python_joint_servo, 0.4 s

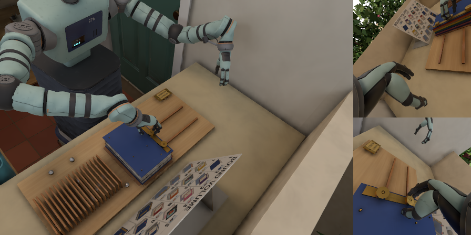R joints 99 65 -91 95 114 -43 5, 586 -145 102, 0 0 -100, 61 79 0, 33, tips 13 19 104, 21 63 106, 6 66 107. L joints 70 32 1 69 89 -116 13, 666 229 168, 0 0 -100, -73 68 0, 60, tips 13 -3 104, 18 -76 105, 4 -76 105. Torso joints 181. Base. Camera 913 -550 858, -29 55 -78, 81 58 10
right.servo_j([1.723, 1.142, -1.585, 1.659, 1.993, -0.759, 0.090])
right.gripper.move(0.033)
right.move_thumb(0.013, 0.019, 0.104)
right.move_index(0.021, 0.063, 0.106)
right.move_middle(0.006, 0.066, 0.107)
left.servo_j([1.218, 0.551, 0.009, 1.212, 1.549, -2.032, 0.225])
left.gripper.move(0.060)
left.move_thumb(0.013, -0.003, 0.104)
left.move_index(0.018, -0.076, 0.105)
left.move_middle(0.004, -0.076, 0.105)
torso.move(0.181)
base.move(0.000, 0.000, 0.000)

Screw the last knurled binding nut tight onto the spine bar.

right.servo_j([1.731, 1.099, -1.594, 1.577, 2.050, -0.768, 0.024])
right.gripper.move(0.028)
right.move_index(0.020, 0.059, 0.105)
right.move_middle(0.005, 0.060, 0.105)
left.servo_j([1.217, 0.553, 0.010, 1.217, 1.552, -2.035, 0.228])
left.move_thumb(0.013, -0.004, 0.104)
base.move(0.000, 0.000, -0.001)
